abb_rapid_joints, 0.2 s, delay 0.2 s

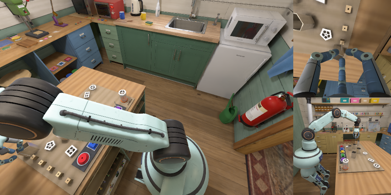R joints -24 45 59 -3 69 -44, 578 263 135, 0 0 -100, 35 94 0, 20, tips 0 -18 147, 16 9 147, -16 9 146. Torso joints 285. Base. Camera 2 141 669, 24 -57 -78, -92 -39 0
MoveAbsJ [-24.4,45.3,58.5,-3.3,69.5,-43.9], vmax, fine, tool0;
g_MoveTo 20.3;
Set_thumb [0.0,-17.8,146.8];
Set_index [16.0,9.4,146.5];
Set_middle [-15.8,8.9,146.4];
Set_torso [284.6];
Set_base [0.0,0.0,0.0];

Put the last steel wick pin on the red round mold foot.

MoveAbsJ [-24.3,45.8,60.4,-3.4,67.3,-43.9], vmax, fine, tool0;
g_MoveTo 11.0;
Set_thumb [0.0,-11.8,146.8];
Set_index [12.0,6.4,146.5];
Set_middle [-11.8,6.9,146.4];
Set_base [0.0,0.2,0.0];
